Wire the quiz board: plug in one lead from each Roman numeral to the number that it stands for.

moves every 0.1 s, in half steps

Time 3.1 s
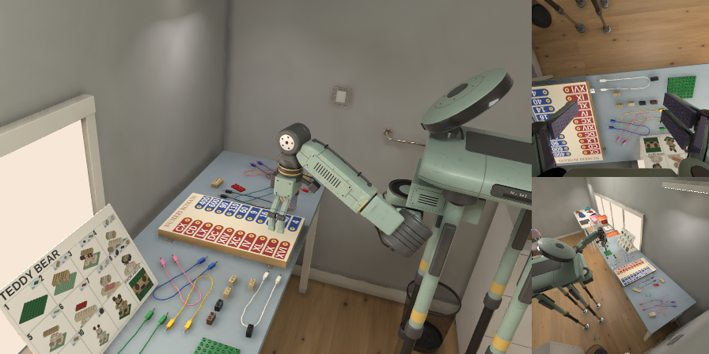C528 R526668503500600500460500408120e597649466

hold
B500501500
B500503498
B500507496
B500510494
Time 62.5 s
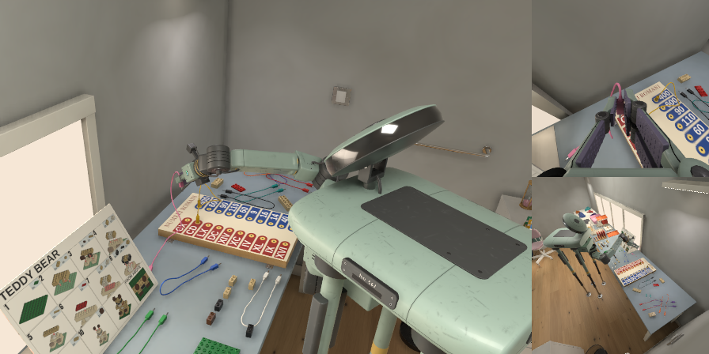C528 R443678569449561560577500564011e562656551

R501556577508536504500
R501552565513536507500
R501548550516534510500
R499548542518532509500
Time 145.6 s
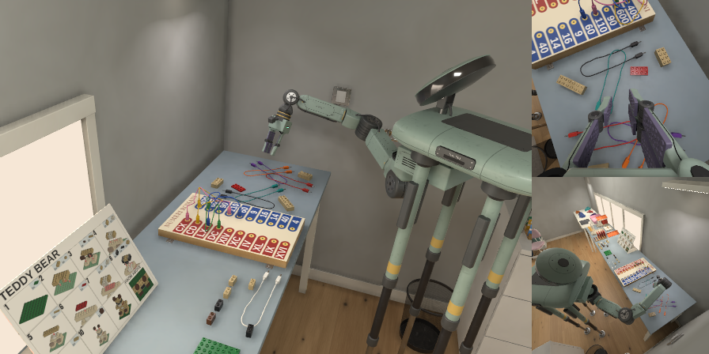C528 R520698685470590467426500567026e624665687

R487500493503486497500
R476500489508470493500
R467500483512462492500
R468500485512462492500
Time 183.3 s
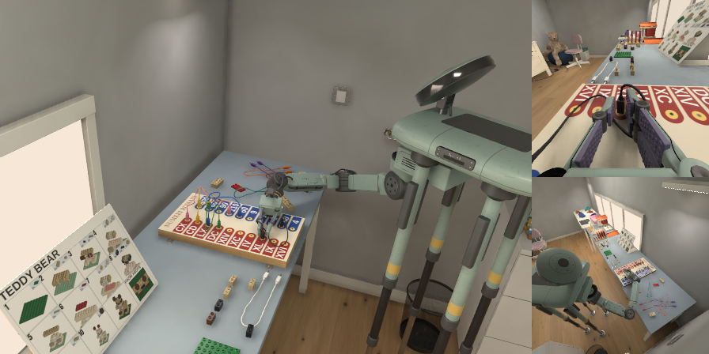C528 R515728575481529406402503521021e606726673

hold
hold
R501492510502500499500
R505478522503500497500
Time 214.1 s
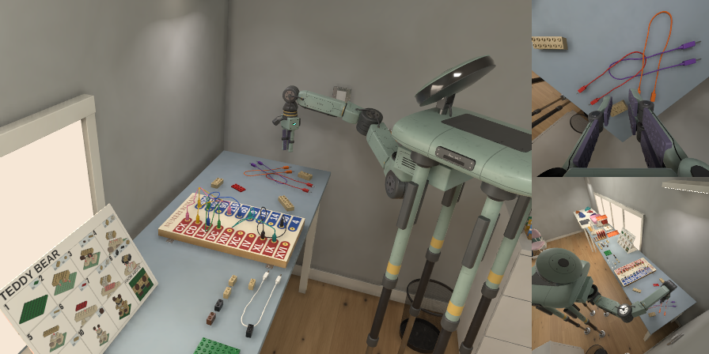C528 R542705710507599492461510591026e622658684

R502588560523512478500
R498586540521512479500
R497578524519510481500
R497562509515506487500
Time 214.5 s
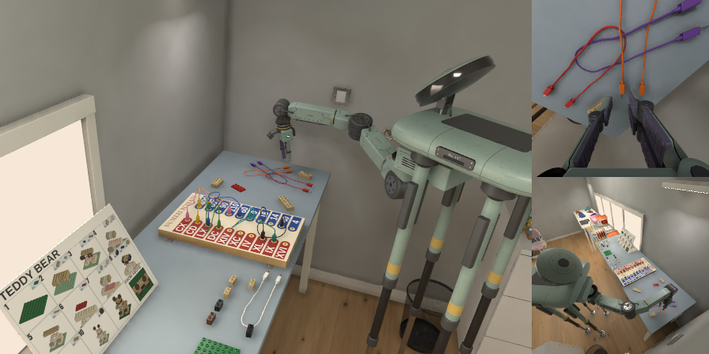C528 R542722720522598504470503595026e613664683

R499542503508502493500
R500524500
R500510500
R500504500
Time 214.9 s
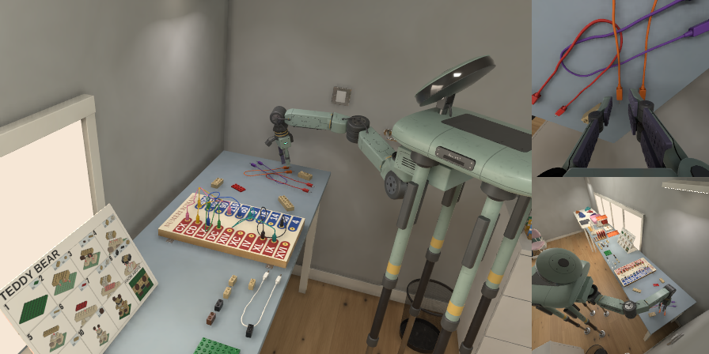C528 R542728720525597507471500596026e611666684

hold
hold
hold
R501524497500498500500
R503544497
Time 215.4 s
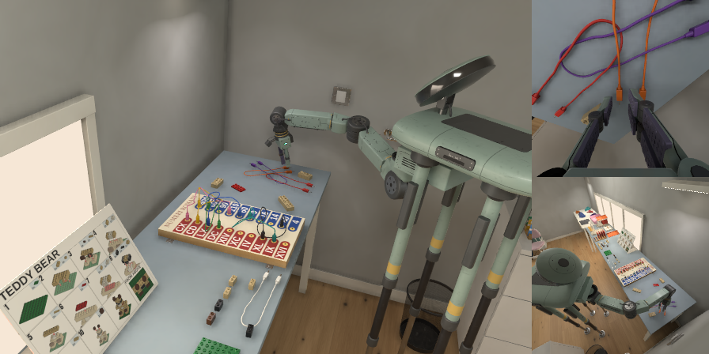C528 R542729720525597508470500596026e612667684

R504548499500498500500
R502536499
R500522500
R500512500
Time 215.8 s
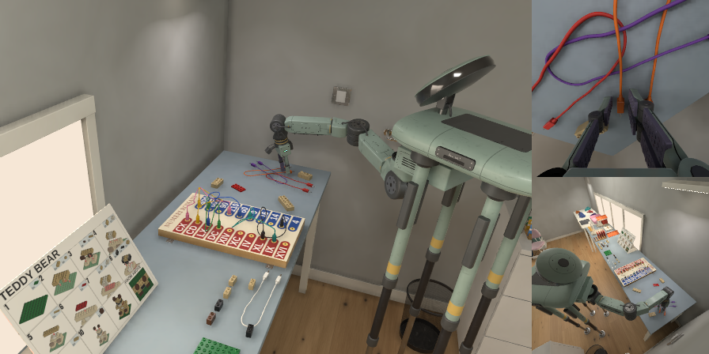C528 R543737720525597508470500595026e613671685

hold
R500502500
R500502500500500500474
hold
hold
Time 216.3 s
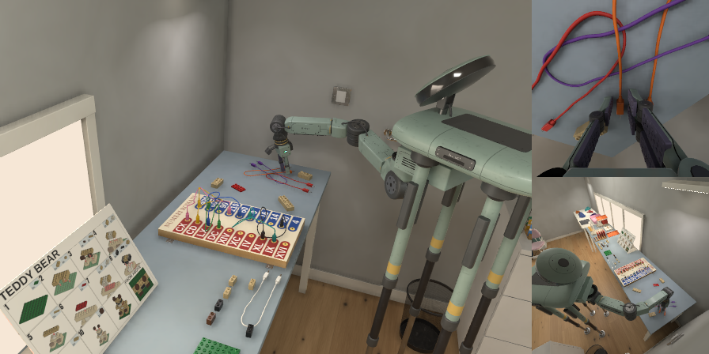C528 R543738720525597508470500595021e613671685

hold
hold
hold
hold
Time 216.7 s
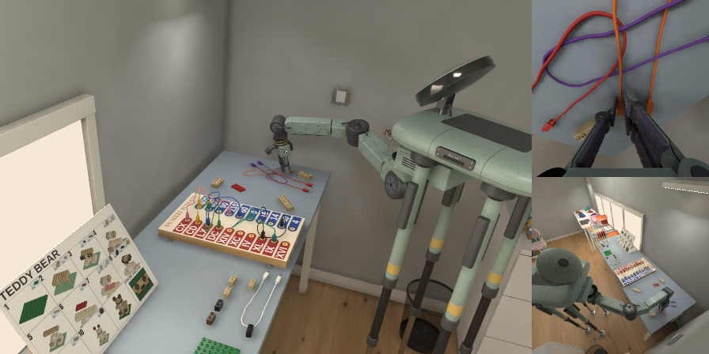C528 R543738720525597508470500595011e613671685

hold
hold
hold
R500486500
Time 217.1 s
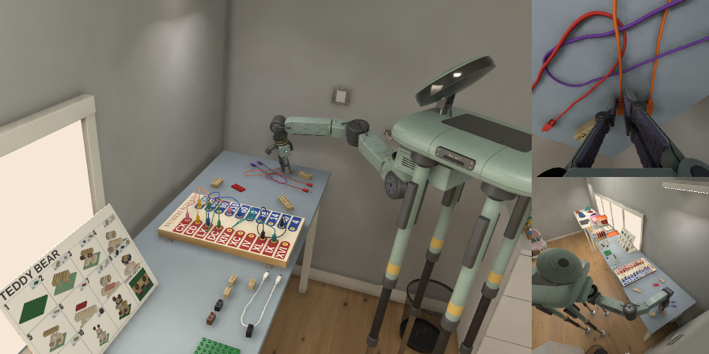C528 R543738720525597508470500595011e613671685

R500470500
R500448500499500503500
R501430502497502505500
R501410502495504512500
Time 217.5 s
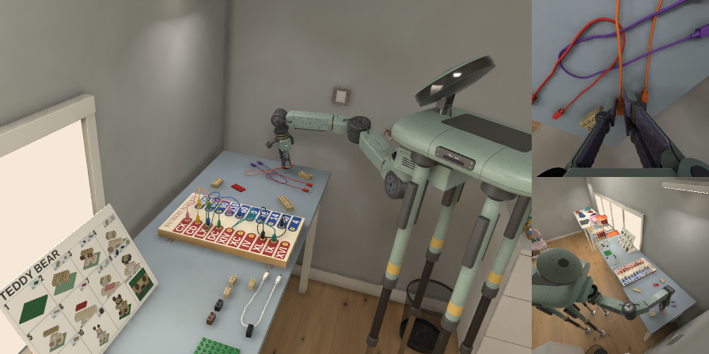C528 R543730719523597508470500595011e614666684

R500398500494508521500
R496396501492510528500
R494400502492512534500
R492408502490512537500
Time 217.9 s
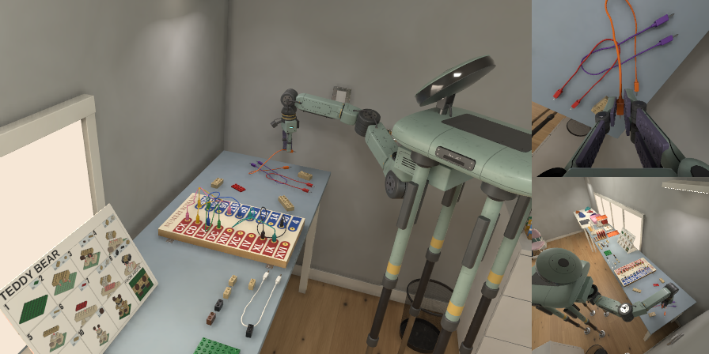C528 R542706720504600501477500597011e622658684

R492412500490512537500
R490412501492512536500
R487412500493512538500
R487414498493512538500
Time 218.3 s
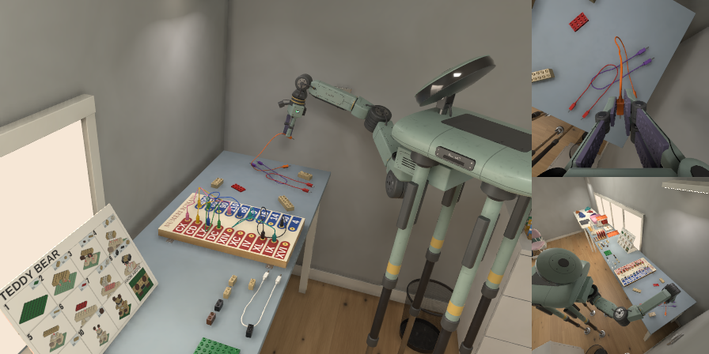C528 R540688720477597497485500599011e632654685

R487416500495512537500
R485416500497512537500
R485416498497512537500
R487420498497512537500
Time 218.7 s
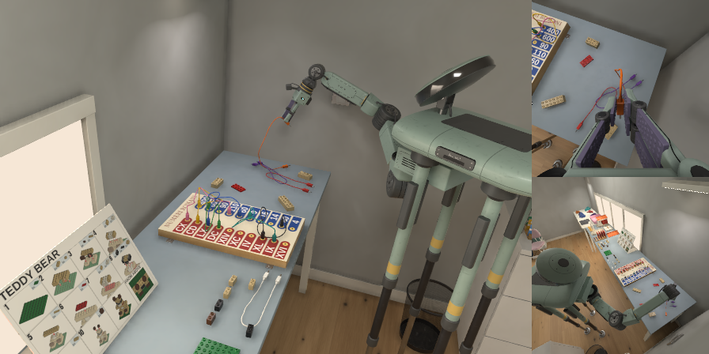C528 R537670720452588497494500600011e641652685

R487418498497514539500
R487422498499512538500
R487424498501512537500
R485426498501512537500
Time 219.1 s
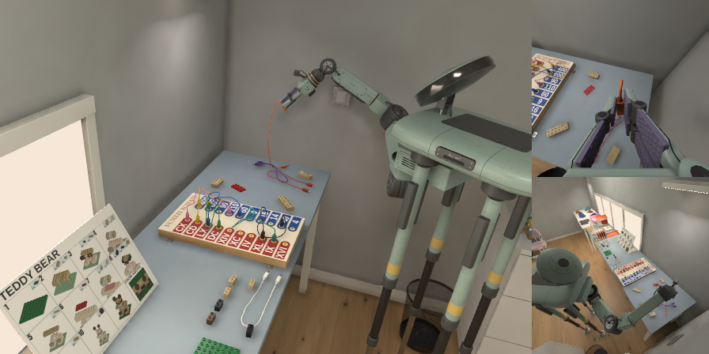C528 R534653719430571503504500600011e649652685

R487426498501512537500
R487428498503512537500
R487428498503512537500
R484422497506512538500
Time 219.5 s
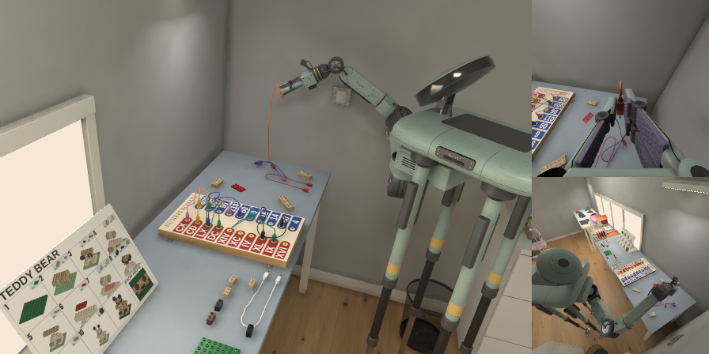C528 R531637719414550511513500599011e656653684

R482420497505512536500
R482416497506510532500
R482420497505508524500
R482424497503504516500
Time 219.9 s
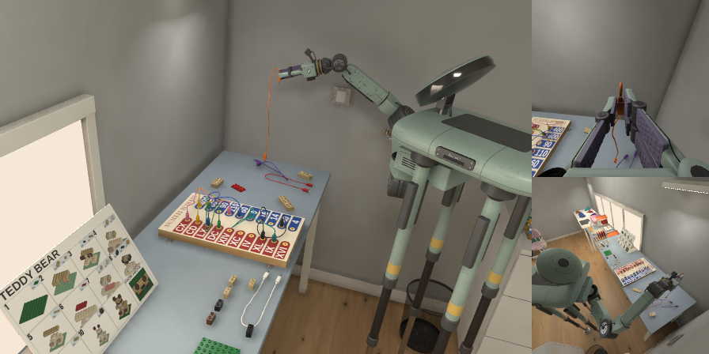C528 R527620718406530519520500598011e657651683

R485432498500502508500
R489450499501502504500
R492466500
R496482499
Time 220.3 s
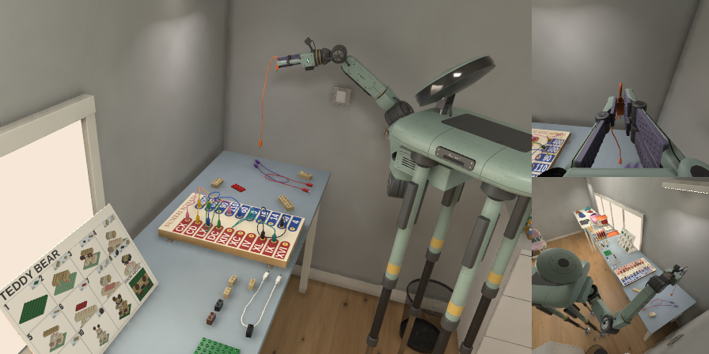C528 R525609718406526520521500598011e652646682

R498492501
hold
hold
hold
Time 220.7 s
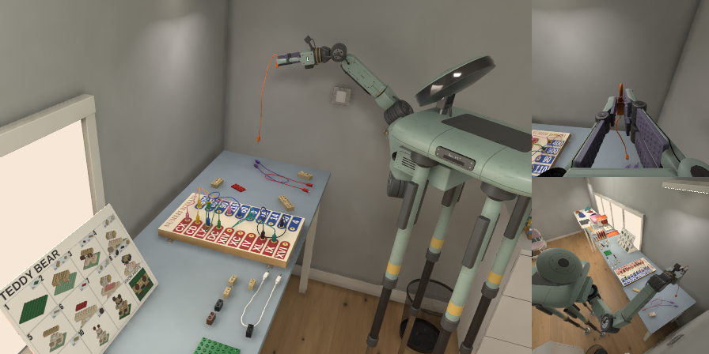C528 R525607718406526521521500598011e651646681

hold
hold
hold
hold
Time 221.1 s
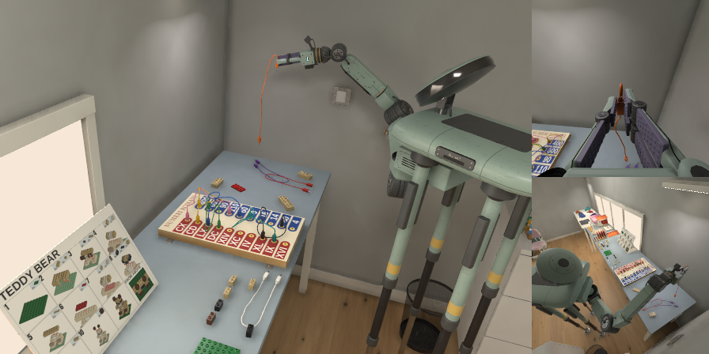C528 R525608718406526521521500598011e651646682

hold
hold
hold
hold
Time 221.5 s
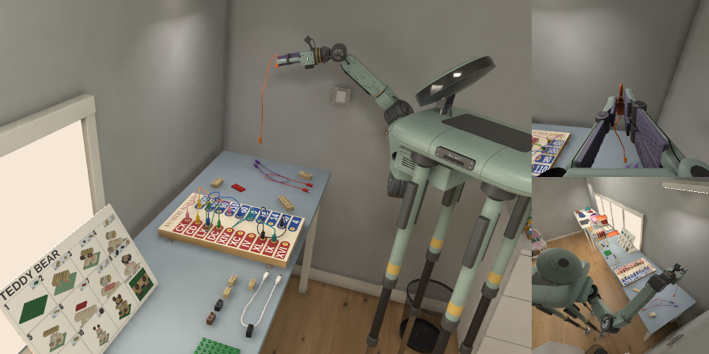C528 R525608718406526520521500598011e651646682

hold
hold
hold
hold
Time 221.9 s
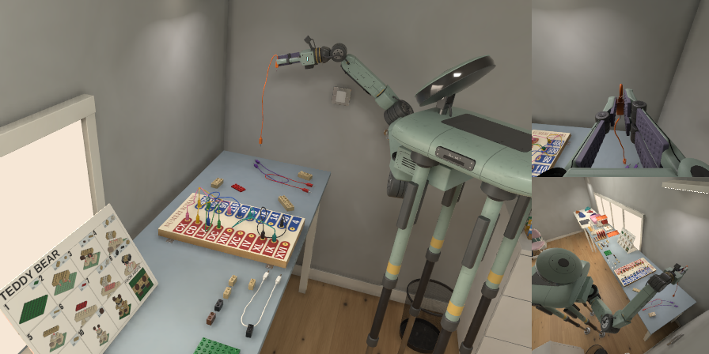C528 R525608718406526520521500598011e651646682

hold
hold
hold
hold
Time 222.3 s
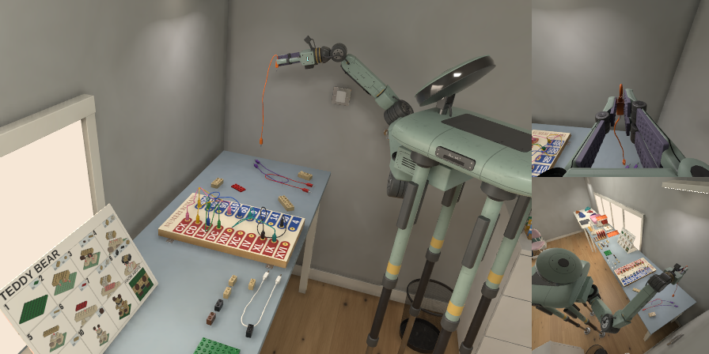C528 R525608718406526520521500598011e651646682

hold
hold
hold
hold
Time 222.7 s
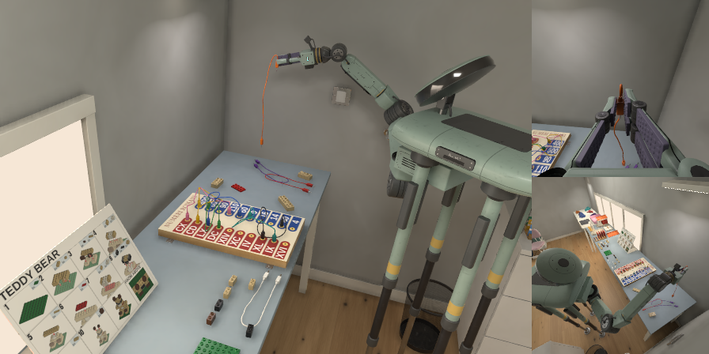C528 R525608718406526520521500598011e651646682

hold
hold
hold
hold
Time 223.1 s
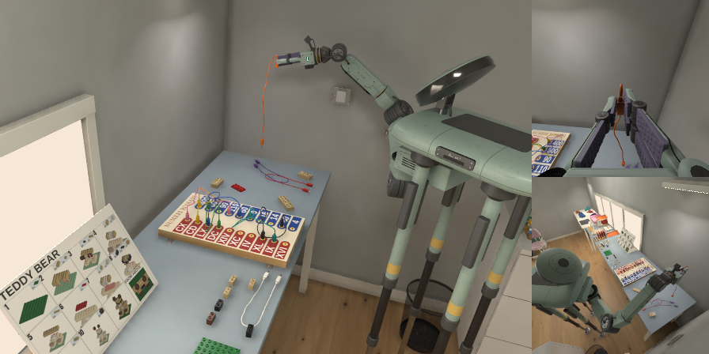C528 R525608718406526520521500598011e651646682

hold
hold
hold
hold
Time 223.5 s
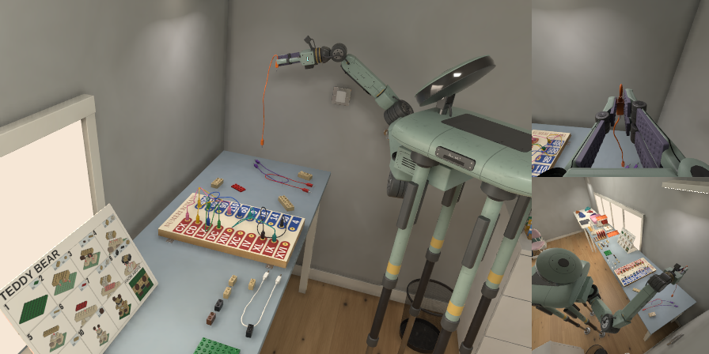C528 R525608718406526520521500598011e651646682

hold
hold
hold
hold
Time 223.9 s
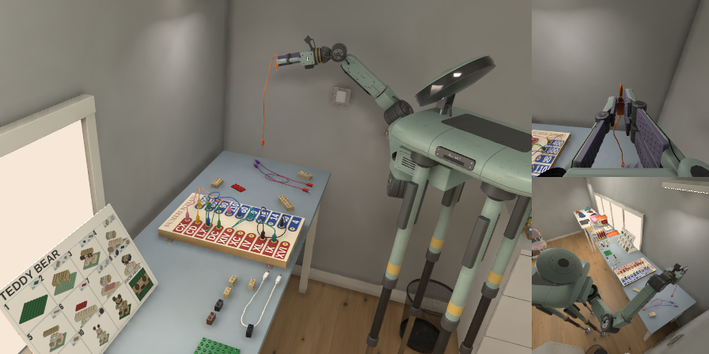C528 R525608718406526520521500598011e651646682

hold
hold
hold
R499506490
R499512475
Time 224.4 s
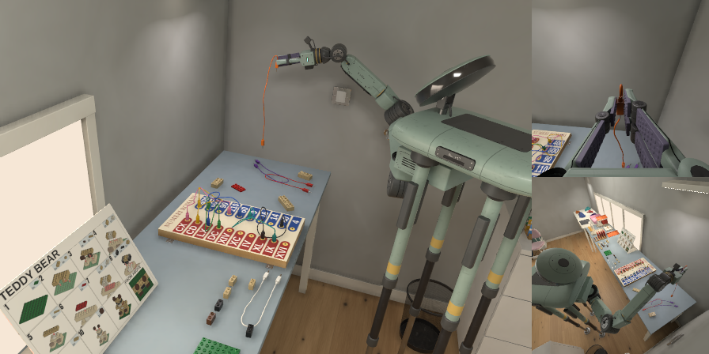C528 R524608716406526520521500598011e651646681

R498522459500498500500e520510502
R497532444500494500500
R494544428500484500500
R494552414500476500500
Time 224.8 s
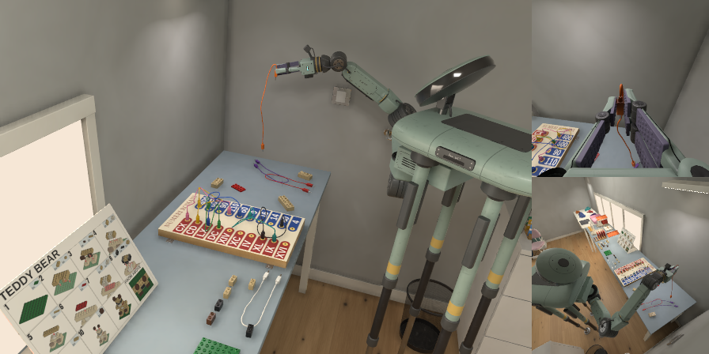C528 R524616704404526514514500599011e656649682

R495554416499468498500
R495556424499462498500
R494560435500460500500
R492570442498460501500
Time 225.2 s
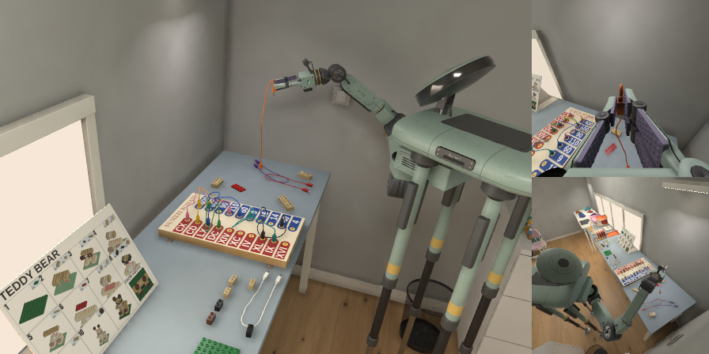C528 R523626690404526492492500600011e656662687

R495586456500462500500
R492598469500464500500
R485602471500466500500
R474598462499468498500
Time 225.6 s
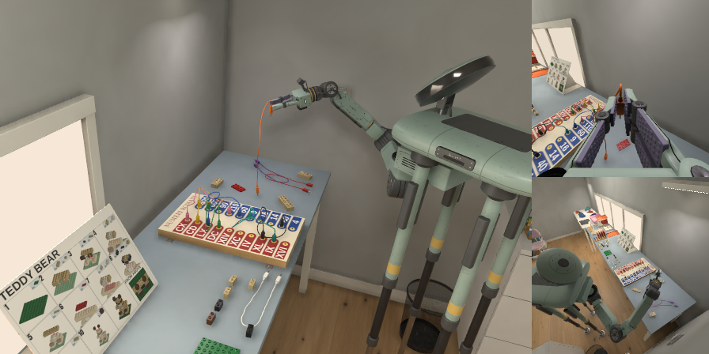C528 R520649681410525465464500593011e650683691

R461586447499472498500
R450574434500472500500
R445560425500472500500
R444552421500472500500
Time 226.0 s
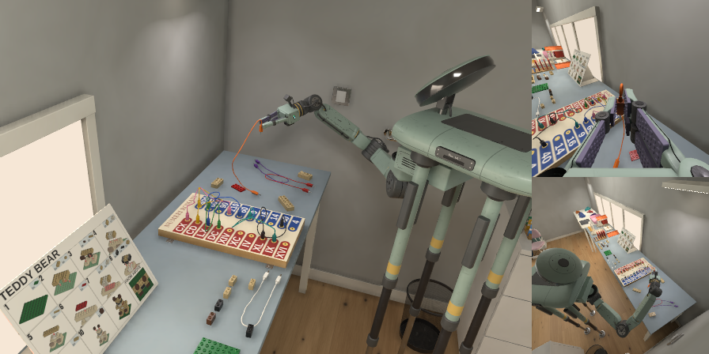C528 R509664666419525447445500583011e637694691

R443548417502472499500
R441548420500472500500
R441546418500472500500
R441546420500474500500
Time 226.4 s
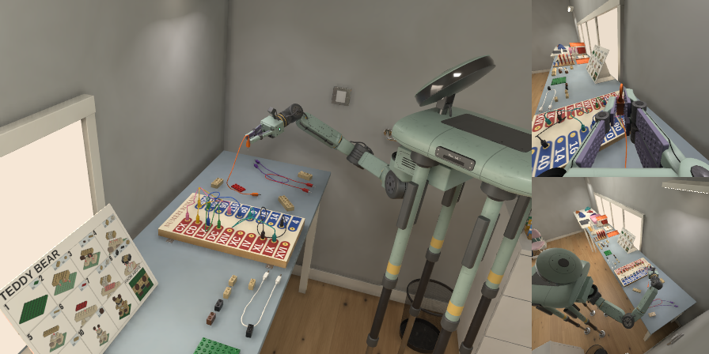C528 R497674649432526431429500570011e620700687

R441546418500474500500
R441548418500474500500
R442548422500474500500
R444552421500472500500
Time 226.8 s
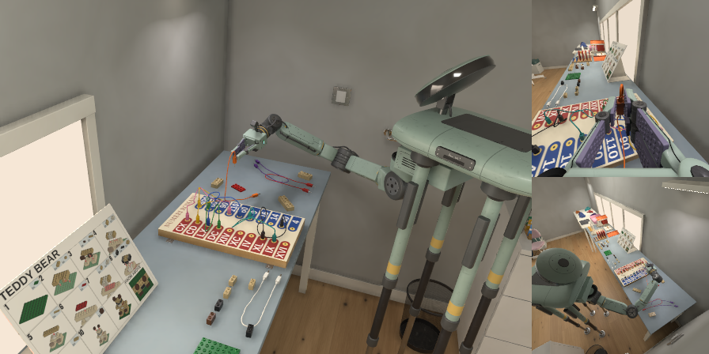C528 R484684632448526419416500554011e602703680

R448556426500474500500
R449566432500474500500
R457578444500476500500
R467588456500478500500
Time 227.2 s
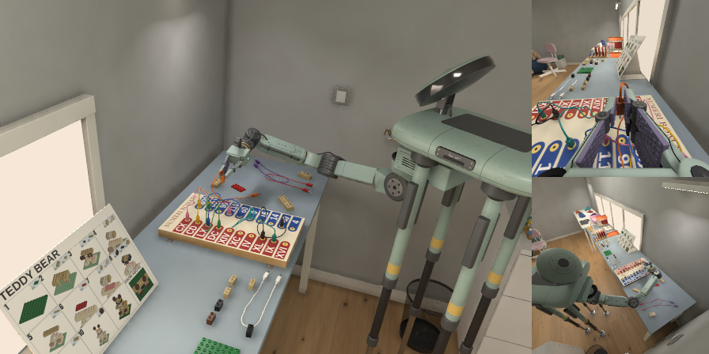C528 R474699618464525410407501537011e585705668

R480586475502484499500
R491584490502490499500
R497578499500494500500
R500566500
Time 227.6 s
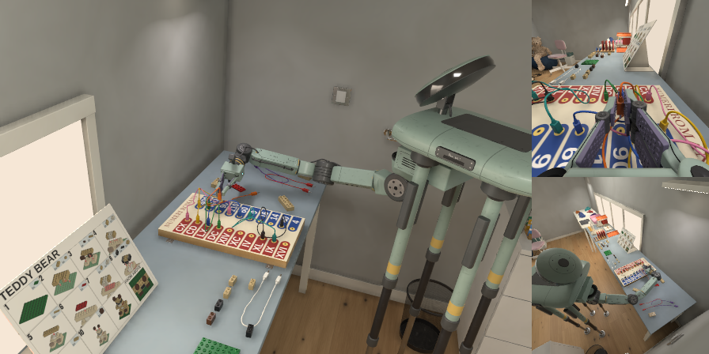C528 R472716616471525408405500530011e579710661

R500550500502498499500
R500530500
R500518500
R500512500
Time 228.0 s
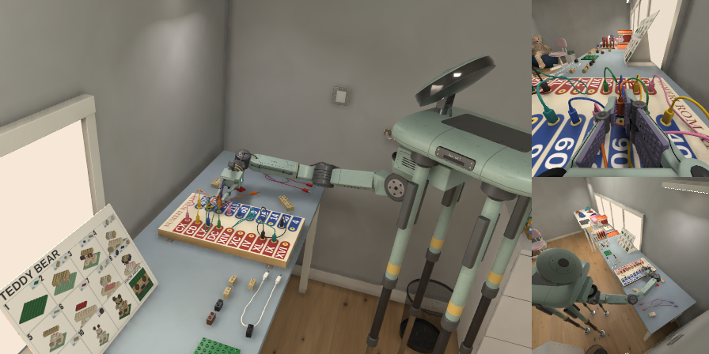C528 R472722616472526408404500530011e579713659

hold
hold
hold
hold
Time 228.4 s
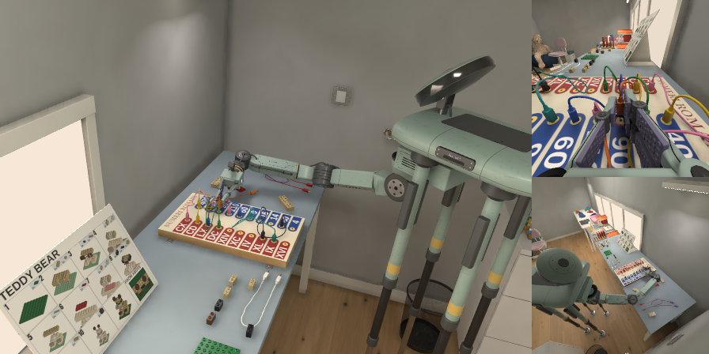C528 R472723616472526408404500530011e579713659

hold
hold
hold
hold
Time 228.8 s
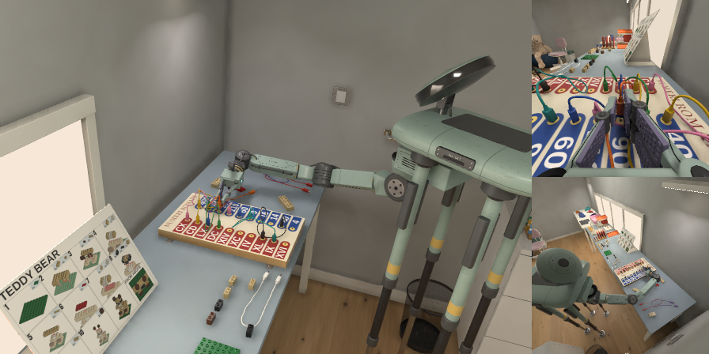C528 R472723616472526408404500530011e579713659

hold
R498500501502500499500
R496500501504500499500
R496504501
R498510501
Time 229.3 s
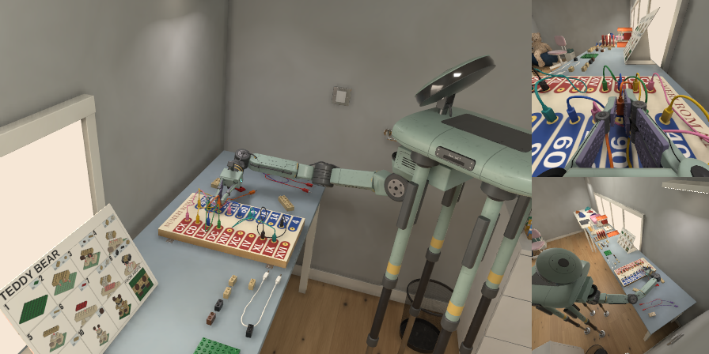C528 R472723616472528408404500530011e578712659

R500512500
R500512500
R500512500502500499500
R500516500
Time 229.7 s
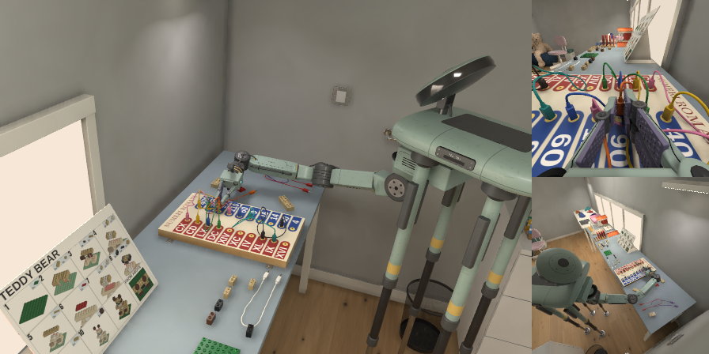C528 R472725616472528408404500529011e578713658

R498518501504500499500
R498518501
R497522499506500498500
R497520499
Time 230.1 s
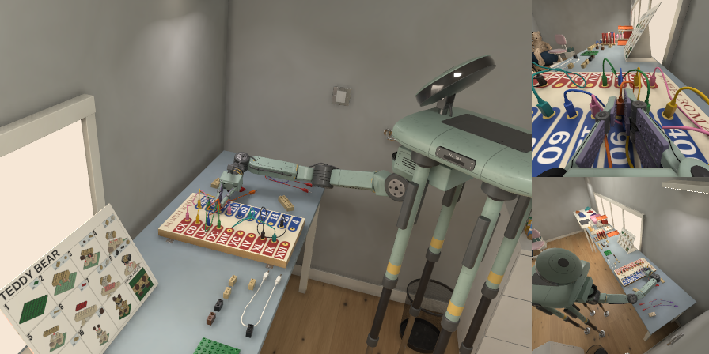C528 R472727616472528408404500529011e578713658

R497524499506502498500
R497528499508502498500
R497532499
R497536499508500498500
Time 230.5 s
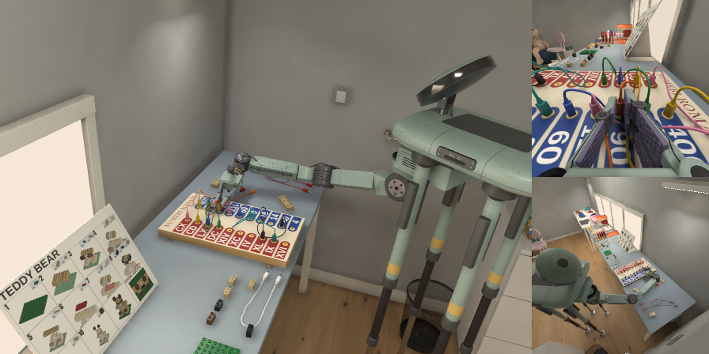C528 R472727616471529409405499530011e579714658

R497542499509500495500
R497546497
R497550497511500495500
R496506501499500498500
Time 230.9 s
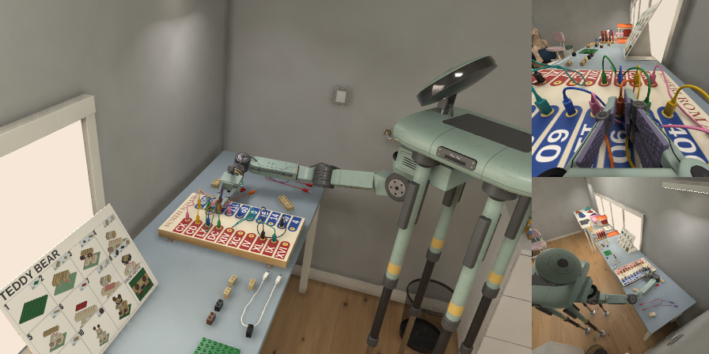C528 R472728616471530409405499530011e578714658

hold
R497504499
R497504499
hold
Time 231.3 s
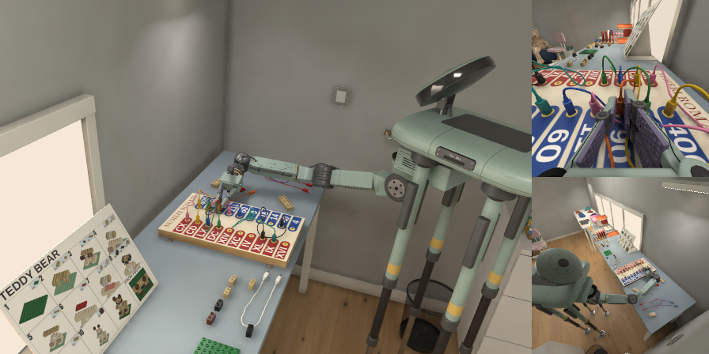C528 R472728616472529409404500530011e579714658

hold
R497504499502500499500
hold
hold
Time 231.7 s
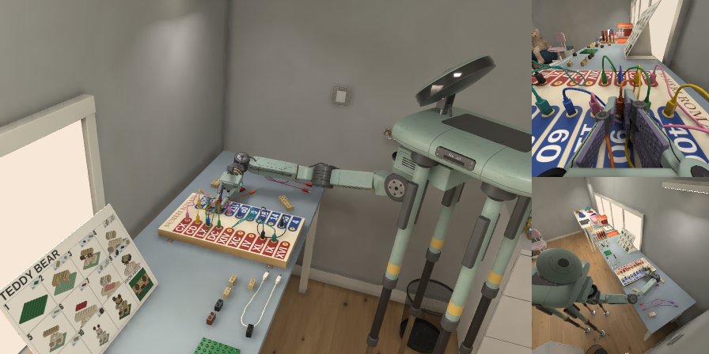C528 R472728616472530409404500529011e578713658

R499490498
R499474498500502500500
R500446500499502503500
R500422500497504503500
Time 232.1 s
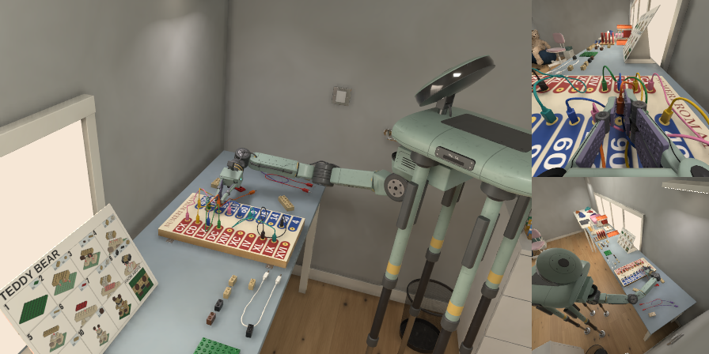C528 R472720616471530409405500530011e579712659

R501408502496504501500
R502396508496504501500
R513400529496506501500
R524414555496512501500
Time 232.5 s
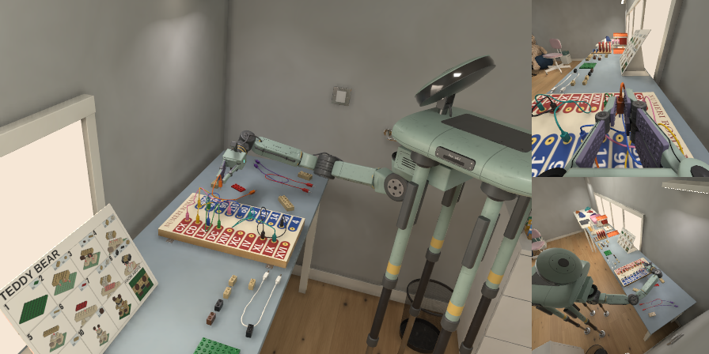C528 R474699620466528410406500535011e581704664

R532450582496514501500
R537484597498516501500
R536524594498514501500
R529558579500510500500
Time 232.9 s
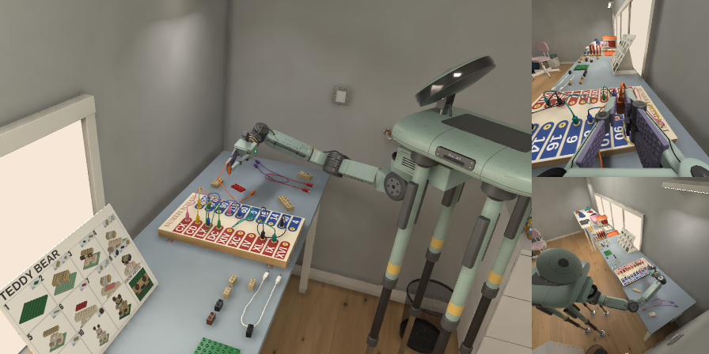C528 R481699639456526414411500545011e592705673

R517588547
R505604517
R498600494
R495580483500498500500
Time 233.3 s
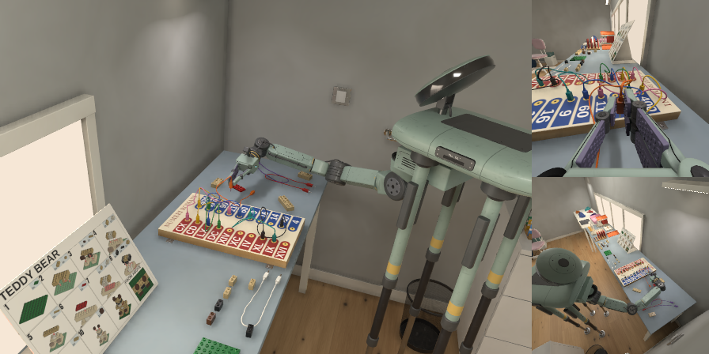C528 R482718642456526414411500546011e596715672

R492548473500494500500
R488522468502492499500
R490504476502494499500
R496500487
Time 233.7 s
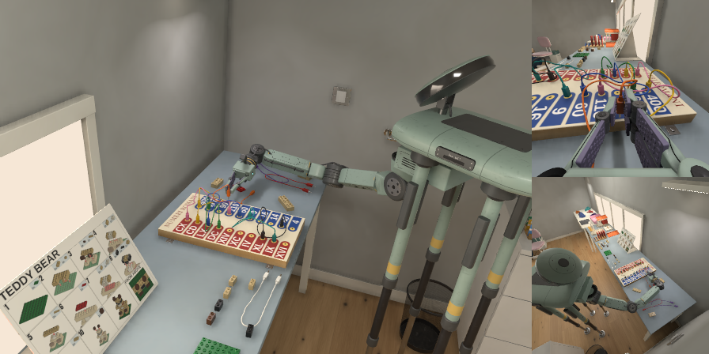C528 R480723637460527412409500542011e592717669

R499500496
hold
hold
R496500489500498500500
R490500474502496499500
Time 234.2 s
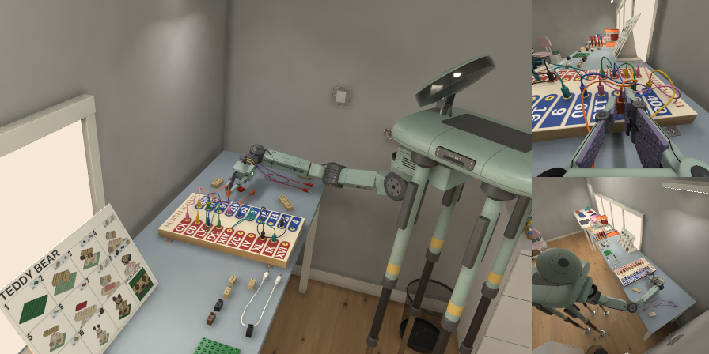C528 R480723636460526412409500541011e592717669

R482498457502494499500
R480498448502492499500
R480498441504492499500
R480498441504494499500
